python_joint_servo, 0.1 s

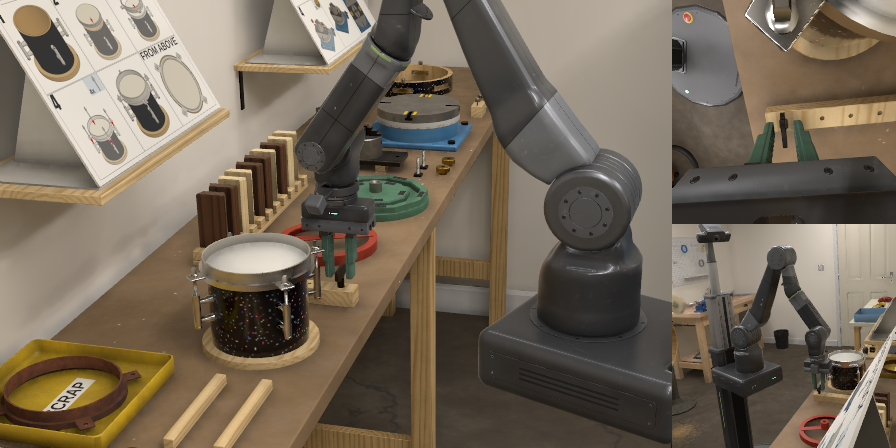R joints -16 41 104 0 35 -95, 475 53 900, 0 0 -100, 93 36 0, 24. Torso joints 509. Base. Camera -594 1350 1618, 60 -72 -36, -78 -63 -3
arm.servo_j([-0.286, 0.716, 1.809, -0.007, 0.616, -1.652])
arm.gripper.move(0.024)
torso.move(0.509)
base.move(0.000, 0.000, 0.000)

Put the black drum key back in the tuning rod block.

arm.servo_j([-0.286, 0.703, 1.808, -0.007, 0.629, -1.651])
